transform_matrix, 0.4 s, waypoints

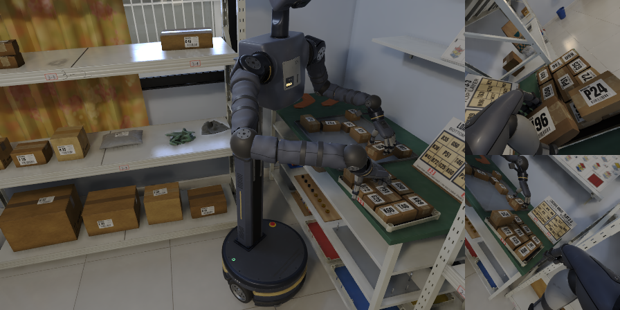R 559 -194 296, 3 13 -99, 23 96 14, 96, tips 15 -12 123, 21 106 124, 4 106 125, -13 107 122, -28 104 102. L 429 319 169, -1 1 -100, -92 39 1, 68, tips 14 -5 124, 21 -88 125, 4 -88 125, -12 -88 122, -27 -88 109. Base. Camera 807 -1076 940, -60 61 -52, 73 68 -4
right matrix: -0.973 0.228 0.030 0.559 0.230 0.964 0.133 -0.194 0.002 0.136 -0.991 0.296; gripper: 0.096; thumb: 0.015 -0.012 0.123; index: 0.021 0.106 0.124; middle: 0.004 0.106 0.125; ring: -0.013 0.107 0.122; little: -0.028 0.104 0.102
left matrix: -0.390 -0.921 -0.010 0.429 -0.921 0.390 0.009 0.319 -0.004 0.012 -1.000 0.169; gripper: 0.068; thumb: 0.014 -0.005 0.124; index: 0.021 -0.088 0.125; middle: 0.004 -0.088 0.125; ring: -0.012 -0.088 0.122; little: -0.027 -0.088 0.109
base: 0.000 0.000 0.000

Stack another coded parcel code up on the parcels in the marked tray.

right matrix: -0.973 0.230 0.031 0.559 0.232 0.964 0.132 -0.195 0.001 0.136 -0.991 0.296
left matrix: -0.509 -0.860 -0.003 0.459 -0.860 0.509 0.006 0.293 -0.004 0.006 -1.000 0.161; gripper: 0.053; thumb: 0.013 -0.021 0.123; index: 0.021 -0.080 0.125; middle: 0.004 -0.084 0.125; ring: -0.013 -0.087 0.122; little: -0.028 -0.086 0.110
